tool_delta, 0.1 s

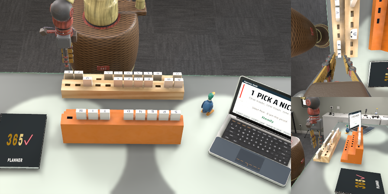R -259 1464 1390, 0 100 0, 2 0 -100, 28. Camera 1590, 3 77 64, 100 -4 0

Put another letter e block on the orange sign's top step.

R500499504500500500500
